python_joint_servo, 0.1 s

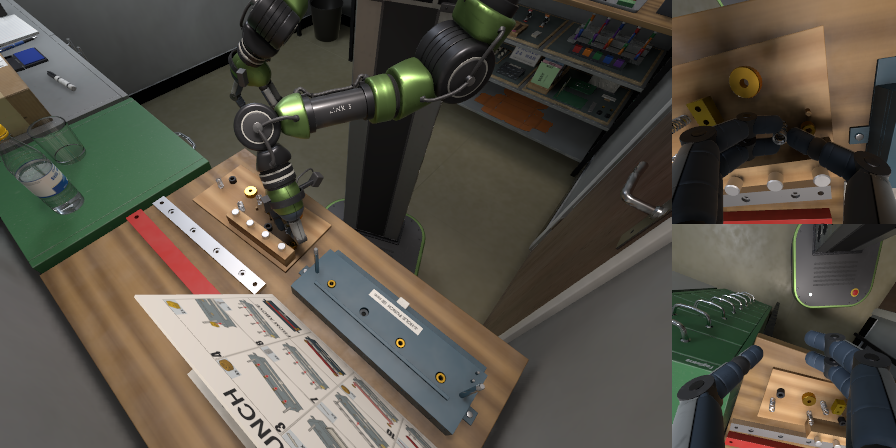R joints 1 -52 134 -41 -82 -88, 147 -295 103, 0 0 -100, -5 100 0, 42, tips 0 -30 146, 12 29 147, -12 29 146. L joints -54 15 72 -36 -97 -75, 396 -114 32, -3 -4 -100, 61 79 -5, 3, tips 0 10 130, 12 -10 131, -12 -10 131. Torso joints 767. Base. Camera 733 97 604, -55 -17 -82, -33 95 2
right.servo_j([0.019, -0.905, 2.346, -0.710, -1.426, -1.539])
right.gripper.move(0.042)
right.move_thumb(0.000, -0.030, 0.146)
right.move_index(0.012, 0.029, 0.147)
right.move_middle(-0.012, 0.029, 0.146)
left.servo_j([-0.937, 0.257, 1.258, -0.623, -1.691, -1.308])
left.gripper.move(0.003)
left.move_thumb(0.000, 0.010, 0.130)
left.move_index(0.012, -0.010, 0.131)
left.move_middle(-0.012, -0.010, 0.131)
torso.move(0.767)
base.move(0.000, 0.000, 0.000)

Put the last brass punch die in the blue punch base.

right.servo_j([0.018, -0.905, 2.346, -0.710, -1.427, -1.538])
left.servo_j([-0.957, 0.134, 1.422, -0.626, -1.728, -1.332])
left.gripper.move(0.002)
left.move_index(0.012, -0.009, 0.131)
